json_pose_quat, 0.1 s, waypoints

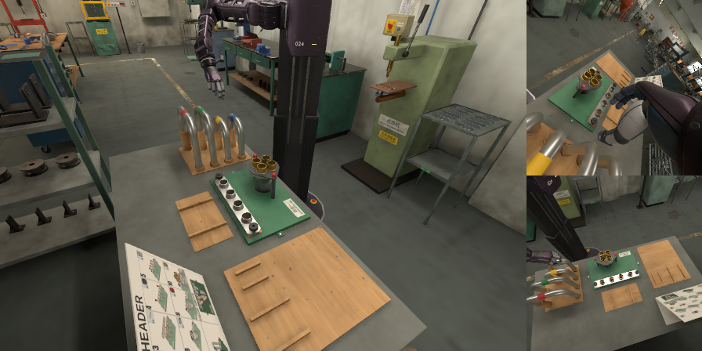R 228 -383 369, 3 -1 -100, 84 54 2, 50, tips 12 8 104, 20 70 105, 5 71 105, -8 34 56, -18 33 50. Base. Camera 1307 -121 741, -80 -4 -60, -6 100 1
{"arm": {"position": [0.228, -0.383, 0.369], "rotation": [0.016, 0.478, 0.878, 0.005], "gripper": 0.050, "thumb": [0.012, 0.008, 0.104], "index": [0.020, 0.070, 0.105], "middle": [0.005, 0.071, 0.105], "ring": [-0.008, 0.034, 0.056], "little": [-0.018, 0.033, 0.050]}, "base": [0.000, 0.000, 0.000]}

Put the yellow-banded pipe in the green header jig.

{"arm": {"rotation": [0.019, 0.477, 0.879, 0.002], "index": [0.020, 0.071, 0.105], "middle": [0.006, 0.071, 0.105], "little": [-0.017, 0.033, 0.049]}, "base": [-0.012, -0.013, 0.020]}
